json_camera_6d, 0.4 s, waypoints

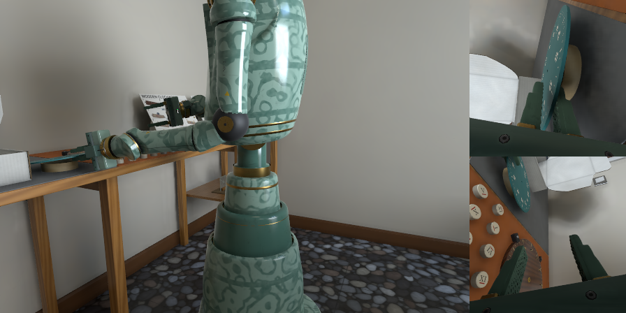R -324 -151 1108, -88 25 -40, -17 -96 -22, 55. L -477 -6 885, -94 14 32, 18 98 10, 14. Base. Camera 983, -2 -99 -17
{"right": {"position": [-0.324, -0.151, 1.108], "rotation": [0.440, 0.126, -0.889, -0.174, -0.959, -0.222], "gripper": 0.055}, "left": {"position": [-0.477, -0.006, 0.885], "rotation": [0.303, -0.156, 0.940, 0.183, 0.978, 0.103], "gripper": 0.014}, "base": [0.000, 0.000, 0.000]}

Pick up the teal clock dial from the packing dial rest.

{"right": {"position": [-0.324, -0.151, 1.108], "rotation": [0.440, 0.126, -0.889, -0.174, -0.959, -0.223], "gripper": 0.055}, "left": {"position": [-0.477, -0.006, 0.885], "rotation": [0.303, -0.156, 0.940, 0.183, 0.978, 0.103], "gripper": 0.000}, "base": [0.000, 0.000, 0.000]}
